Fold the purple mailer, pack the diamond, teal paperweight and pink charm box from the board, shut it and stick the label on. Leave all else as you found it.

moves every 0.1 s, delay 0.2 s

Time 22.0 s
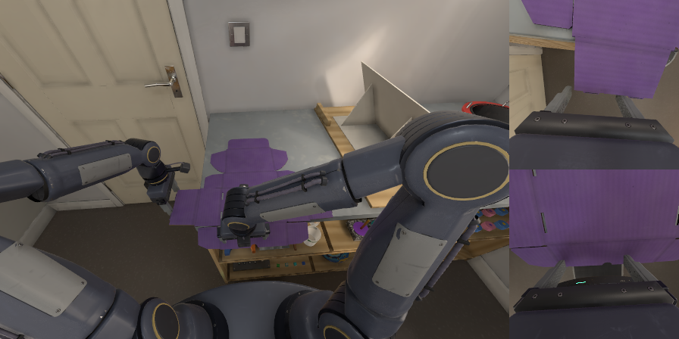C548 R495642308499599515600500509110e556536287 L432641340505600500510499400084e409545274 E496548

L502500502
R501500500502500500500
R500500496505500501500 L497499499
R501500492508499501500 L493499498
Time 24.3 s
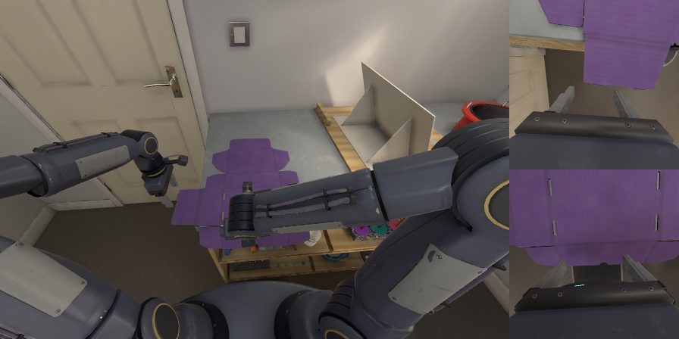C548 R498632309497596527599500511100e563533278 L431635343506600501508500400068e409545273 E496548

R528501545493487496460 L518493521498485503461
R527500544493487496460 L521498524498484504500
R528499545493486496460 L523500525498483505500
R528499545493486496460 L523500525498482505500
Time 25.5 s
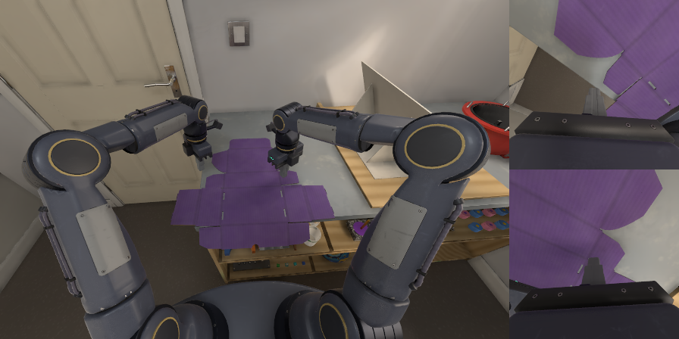C548 R529629362505600497580498560000e569546302 L453629369491599491566499425000e427555304 E496548

R515515526496492497500 L507515504500496501500
R507522513498495498500 L503515500
R502522504 L501513498
R497516499 L503509498
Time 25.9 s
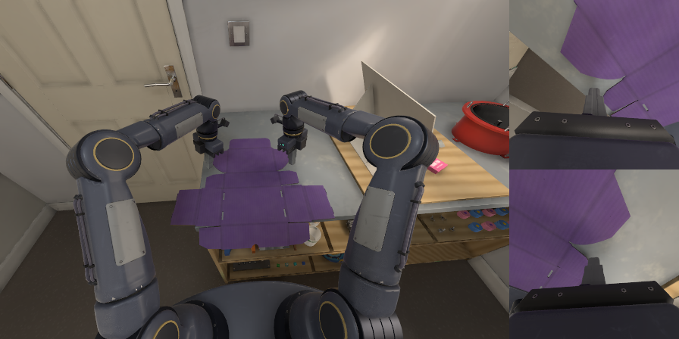C548 R537630376510599489570500571000e567556315 L458633374489599488575500434000e433561310 E496548

R491508496 L508504497
R488502495 L510501496
R488501495 L510501497
R490501497 L508501499
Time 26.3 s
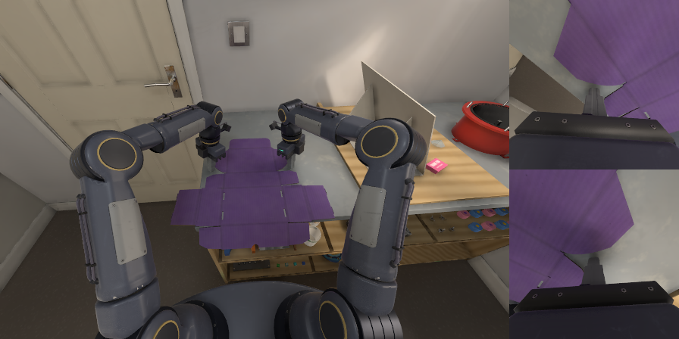C548 R538638378512599489568500573000e566558317 L460638374489599488576501435000e434561311 E496548

R493501500 L505501501
R495501504 L503501504
R495501508 L501501507500500499500
R496501512501499501500 L499501510500499499500
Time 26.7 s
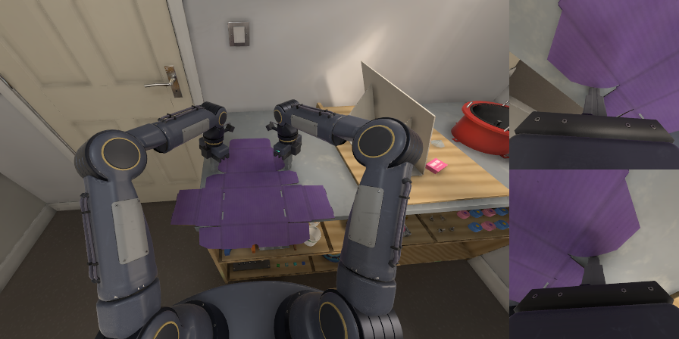C548 R535638377513599489568499573000e564558318 L463638373489599488576501435000e435561312 E496548

R497501514 L498501512
R497501516501499500500 L498501513
R497501517501499500500 L498501515501499500500
R498501516 L498501514
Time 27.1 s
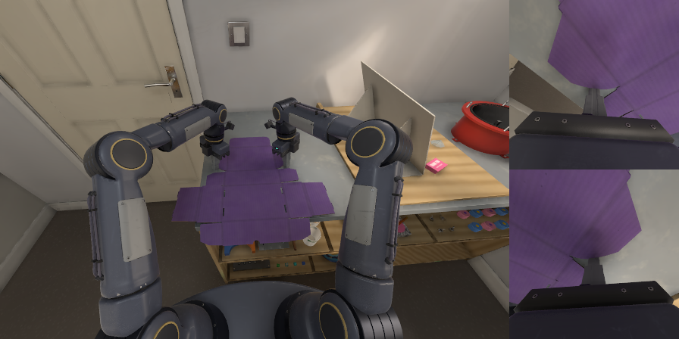C548 R534638381512599489567500574000e562561321 L463638377490599487576499435000e437564315 E496548

R499501514501499501500 L498501513501499500500
R499501511 L498501509
R499501508 L499501507
R499501505 L499501504
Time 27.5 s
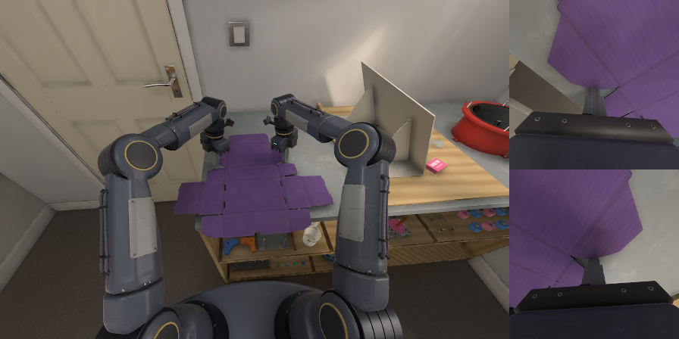C548 R533638387512599488566501575000e559566325 L462638382490599487577499436000e439568318 E496548

hold
hold
R500501501 L500501501501499500500
hold
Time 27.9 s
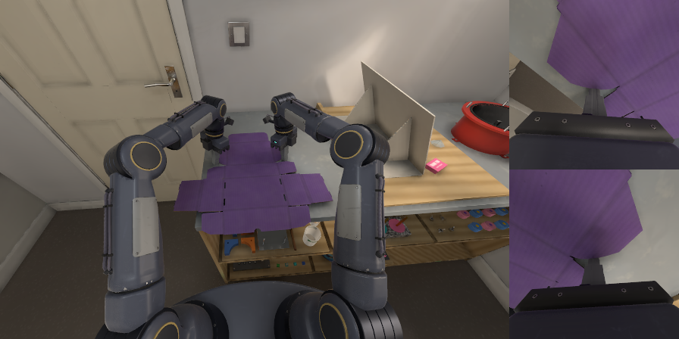C548 R533638389512599489566501575000e558567326 L462638384490599487577499436000e440569319 E496548

hold
hold
R504492500 L496492499501500500540
R507483499 L494482498501501500540
R506470494501501500500 L503473494502507497540
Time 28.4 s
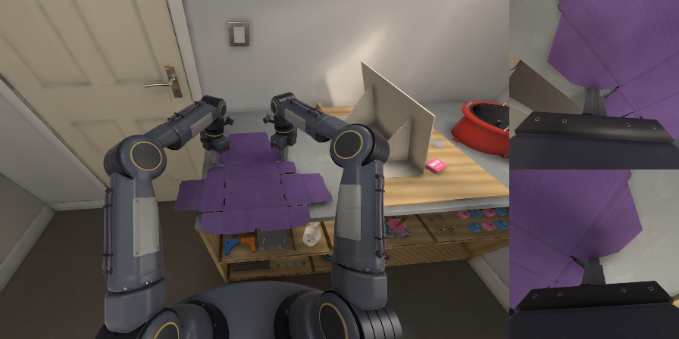C548 R533638390512599489566501575000e558567326 L462638384490599487578499437000e440569319 E496548

R501466487502503501500 L519473490504514493540
R496475471505507502500 L535483487506523489540e490486489
R492489456507511503500e523465464 L545494486507529487540e488490491
R489499447507513503500e524465458 L550500484508532486540
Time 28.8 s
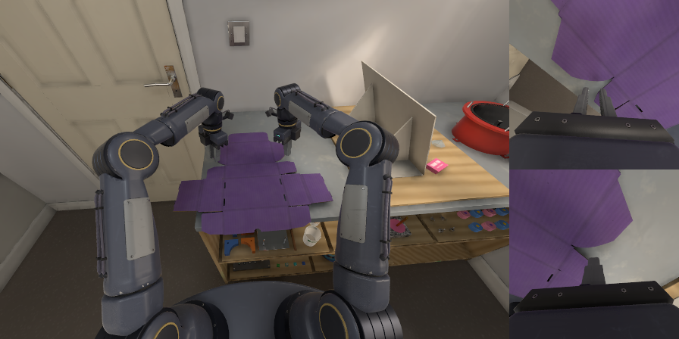C548 R535629387511599490567500574000e560562321 L464630382494599491571498430028e438564314 E496548

R488501446507514504500 L551500484508531485540
R488502446507514504500 L548503484507530486539
R488502445507514504500 L544507485506527487500
R489502445507514504500 L528515490504518491500
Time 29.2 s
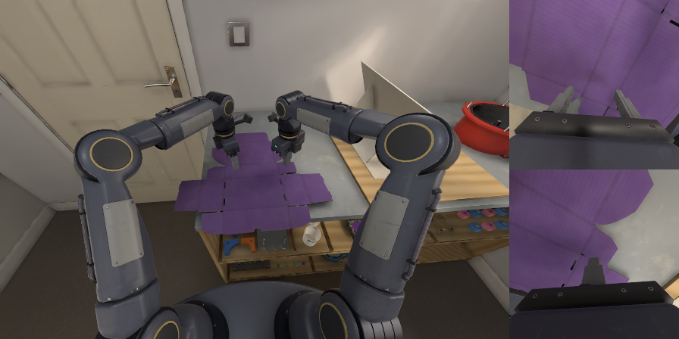C548 R531627369506600499579496561000e568548305 L483628376511599501535497407085e434561311 E496548

R489501446507514504500 L511521496502507496500
R489501445508514504500 L502524499
R489502446507514504500 L500520499
R489502445507514504500 L499513500
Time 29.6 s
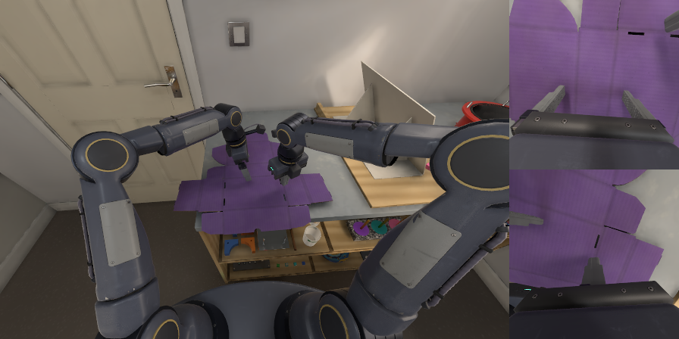C548 R527627350502600508589495546000e573538286 L495633372524597502509500400110e432563312 E496548

R489502447507513504500 L499511500
R489502448507513504500
R491501452506513504500
R493501460505511503500
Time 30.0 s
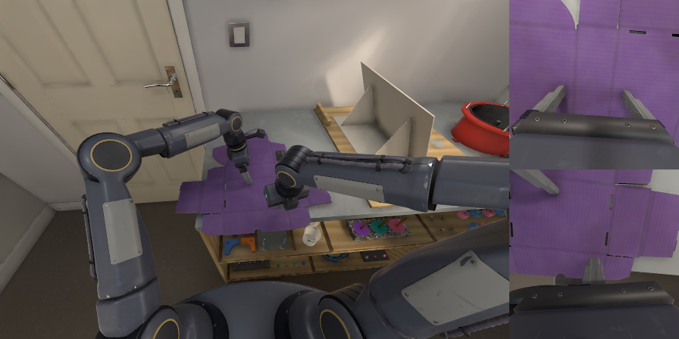C548 R523628328499598519596496527000e576534269 L496637373524597501509499400109e432564314 E496548

R495500472504508503500
R497500485
hold
hold
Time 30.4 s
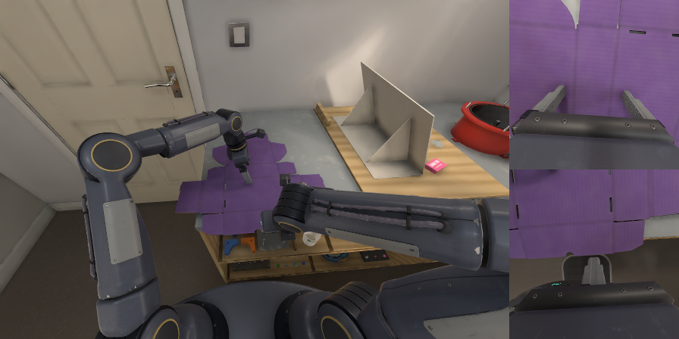C548 R519629310498596528599499511000e580535258 L496637373524597501509499400109e432564314 E496548

hold
hold
hold
R498499501
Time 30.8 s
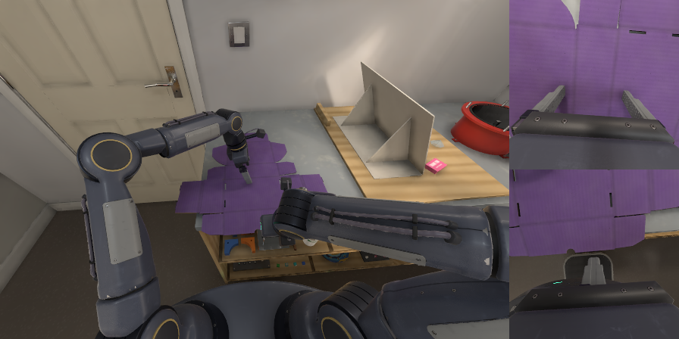C548 R519629308497596529600500509000e580535257 L496637373524597501509499400109e432564314 E496548

hold
hold
hold
R500510499501500500500
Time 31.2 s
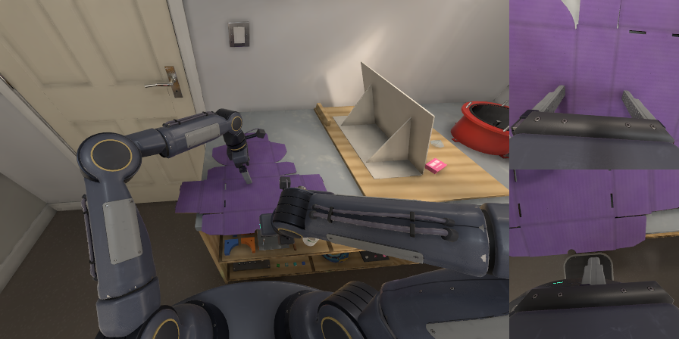C548 R518629308497596529600500509000e580535258 L496637373524597501509499400109e432564314 E496548

R500521498502500500500
R500529498503500500500
R499531499504500500500
R499528501504500500500
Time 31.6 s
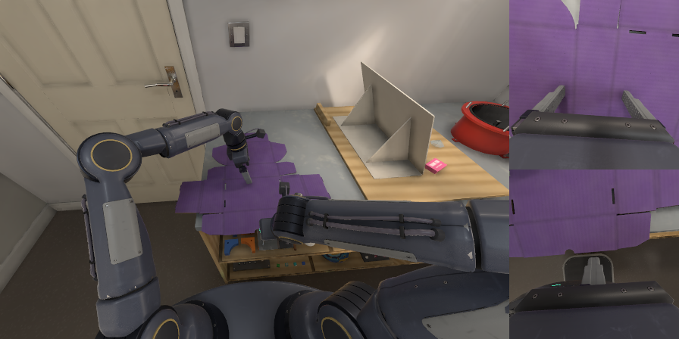C548 R518633308497595530600500509000e578534261 L496637373524597501509499400109e432564314 E496548

R499523503504500501500
R499512509504500501500
R499504513504500500500
R499491512
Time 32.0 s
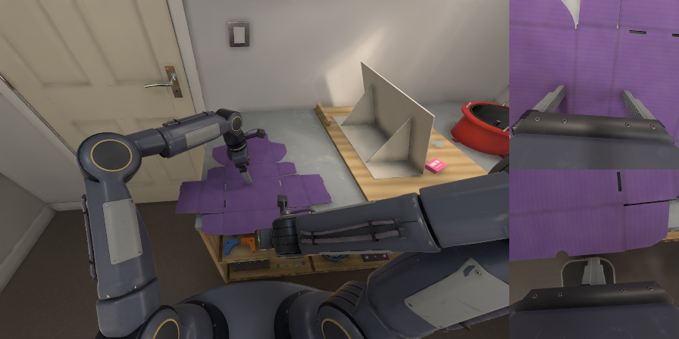C548 R518644308497594535600500509000e572534271 L496637373524597501509499400109e432564314 E496548

R500481507
R499473506501500501500
R498471508
R497471513
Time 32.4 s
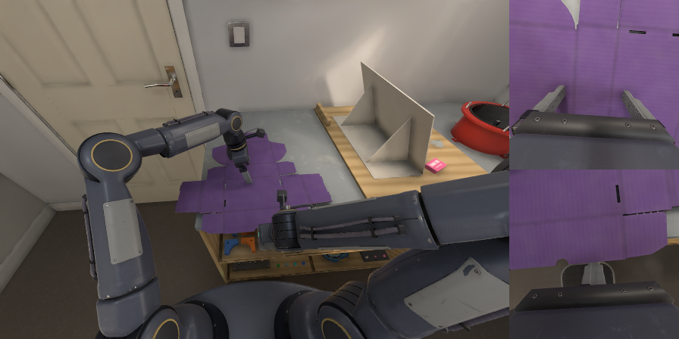C548 R518641312497592538600499509000e573534271 L496637373524597501509499400109e432564314 E496548

R498473517
R498477521499500500500
R498481526498500500500
R497487529496500500500
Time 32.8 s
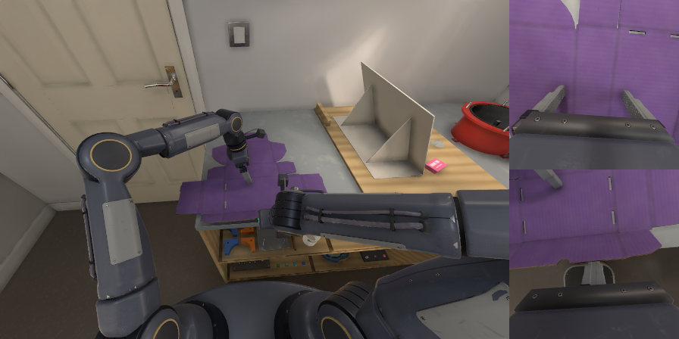C548 R517630317497592538600500509000e577534264 L496637373524597502509500400109e432564314 E496548

R497491530494500499500
R497497531492500499500
R497502531492500499500
R498510529492500500500
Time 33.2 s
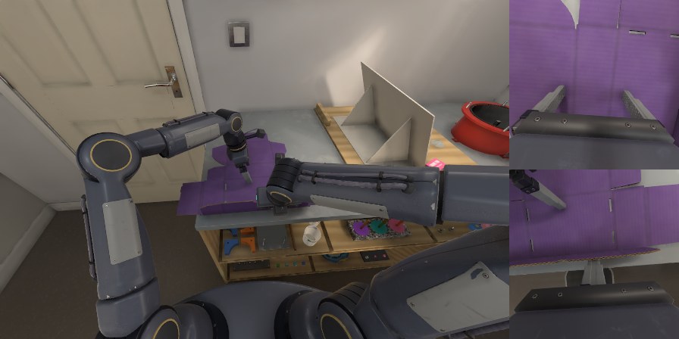C548 R516626328498595532600500509000e575534269 L496637373524597502509500400109e432564314 E496548

R498516526492500500500
R499519521493500499500
R499519515494500499500e494510529
R500521513496500500500
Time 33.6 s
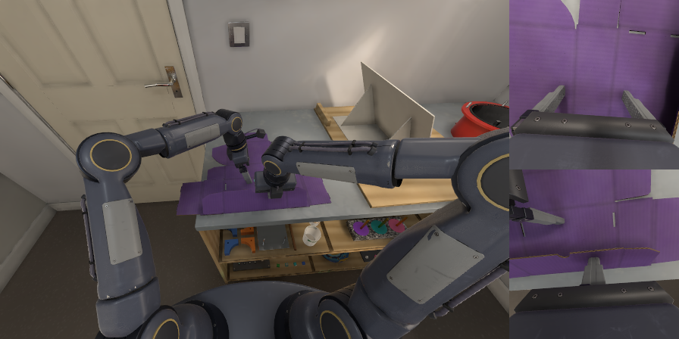C548 R515629338498598521600500508000e571536282 L496637373524597502509500400109e432564314 E496548

R500523512497500500500
R500522511
hold
hold
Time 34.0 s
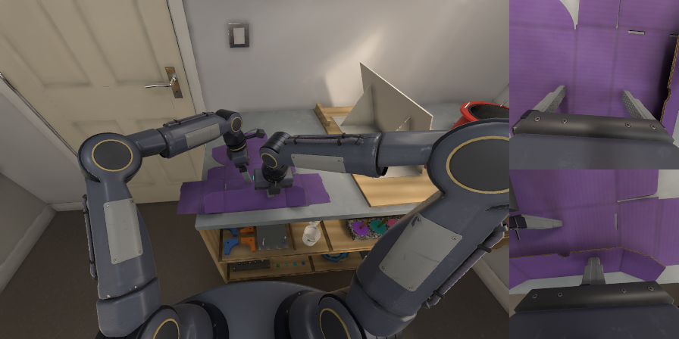C548 R515632342499599514600500509000e569538290 L496637374524597503509500400108e432565315 E496548

R500510505
R501502502502500501500
R501492497505500501500
R501484489507500501500
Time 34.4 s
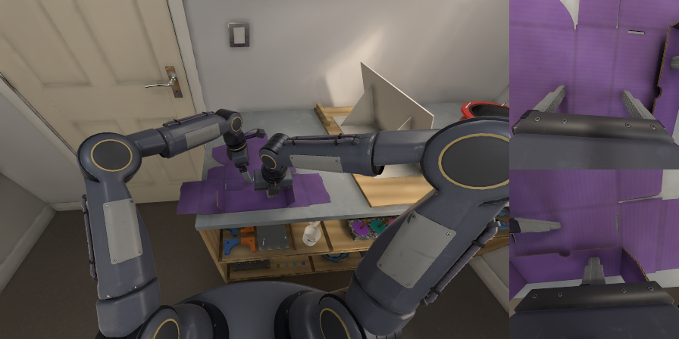C548 R515634342499599514600499509000e569539291 L496637374524597502509500400108e432564315 E496548

R502479481508500501500
R502480474509500501500
R503485472508500500500
R508487472502500500500
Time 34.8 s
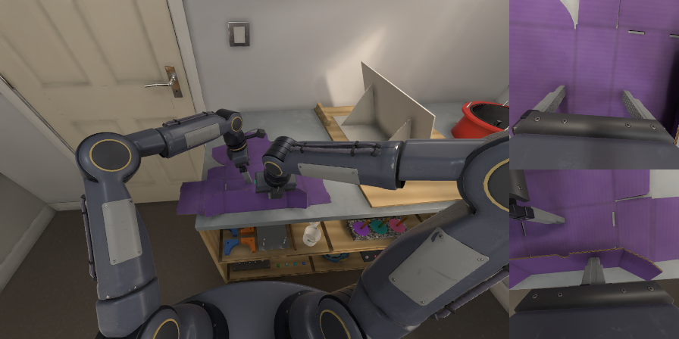C548 R516627336498597523600500508000e572536281 L496637373524597502509500400108e432564314 E496548

R514487473495500499500
R517488478491500499500
R515490483491499499500
R509494490494500500500
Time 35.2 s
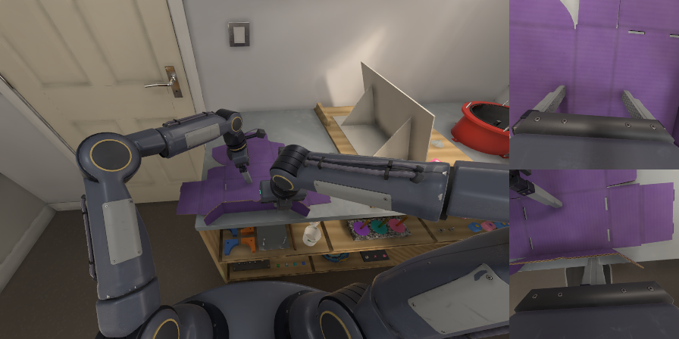C548 R520622325498597524600500508000e576534268 L496637373524597502509500400108e432564314 E496548

R503497496497500500500
hold
R500500500
hold
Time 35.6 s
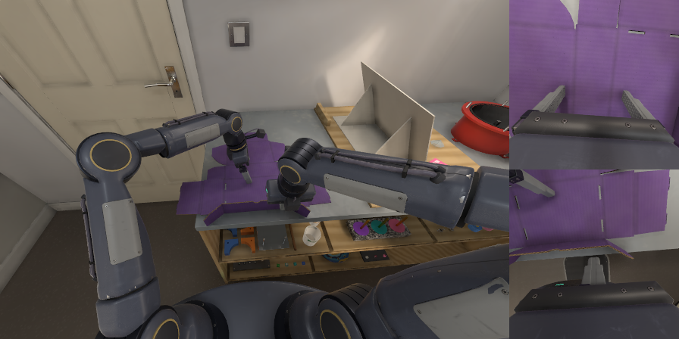C548 R523620322498599517600500509000e578534263 L496637373524597502509500400108e432564314 E496548

hold
R501501499
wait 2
R500500500
hold
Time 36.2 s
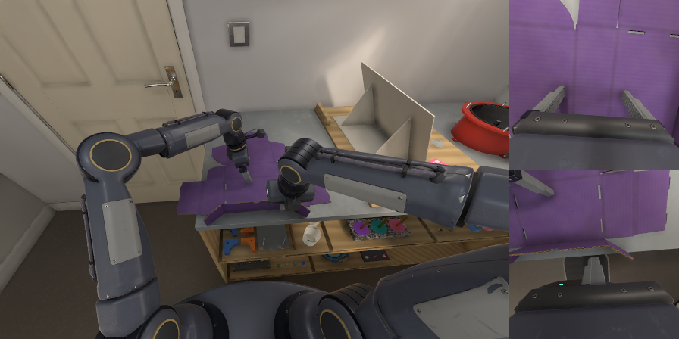C548 R523620322499599517600500509000e578534263 L496637373524597502509500400108e432564314 E496548

hold
R510502494495500499500
R521507490489499499500
R528517492488499499500
R527526497490500499500
R519533500493500499500
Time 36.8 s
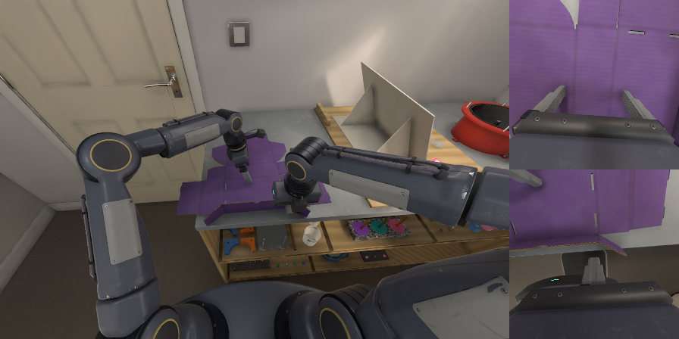C548 R528622320499600508600500510000e578534262 L496637373524597502509500400108e432564314 E496548

R511534503
R513522511
R519509521
R518501530
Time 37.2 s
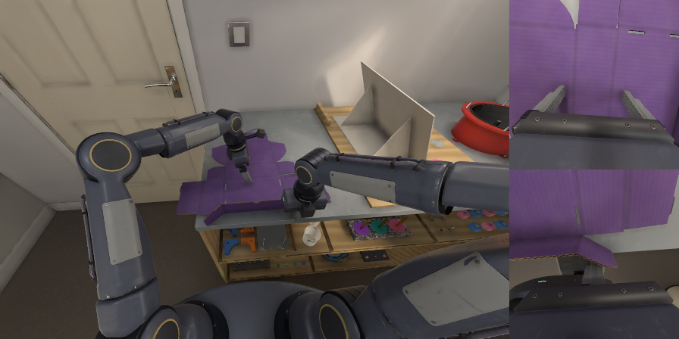C548 R535635320500600499600500510000e578535268 L496637373524597502509500400108e432564314 E496548

R512500534
R501499536
R491500534
R479500529
